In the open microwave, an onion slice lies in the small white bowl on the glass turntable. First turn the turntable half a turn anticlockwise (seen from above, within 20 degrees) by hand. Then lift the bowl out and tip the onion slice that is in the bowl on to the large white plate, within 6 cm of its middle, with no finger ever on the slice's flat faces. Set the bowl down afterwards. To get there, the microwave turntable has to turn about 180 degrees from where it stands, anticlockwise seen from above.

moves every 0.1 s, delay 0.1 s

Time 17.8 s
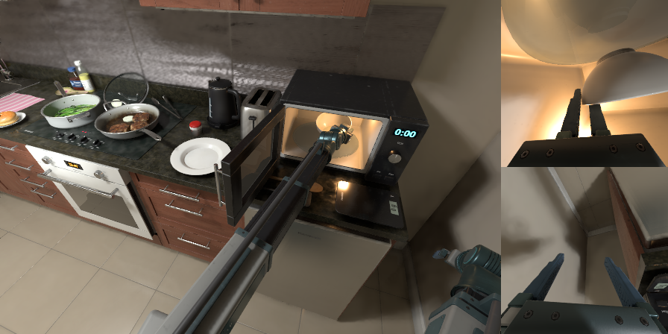C541 R648669334542582540431500572080e604618291 L606636467559528576425486564013e554618399

L469496457
L469497457
L469497456
L470498456
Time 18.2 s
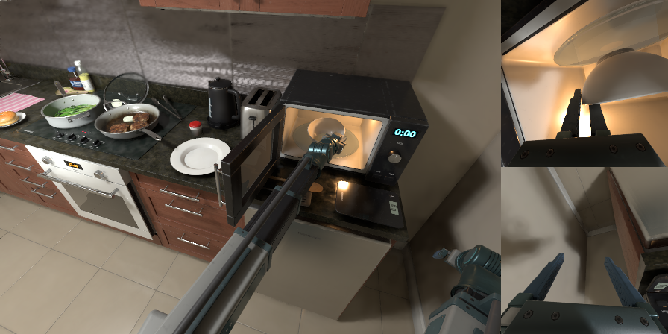C541 R648669334542582540431500573080e604618291 L592635447559527576424486564013e539618377

L470498456
L471497456
L471497456
L472498457
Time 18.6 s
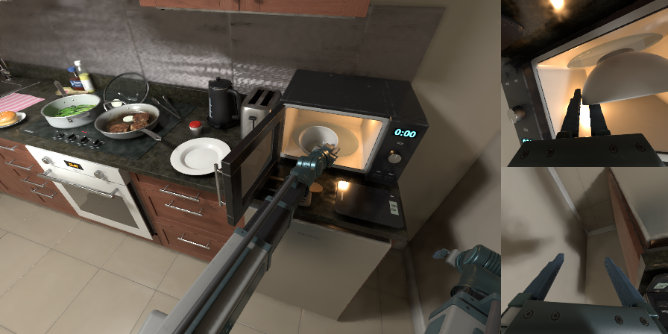C541 R648669334542582540431500573080e604618291 L579635429559527576424486564013e527618359

L475498461
L482498470
L488497480
L494498491
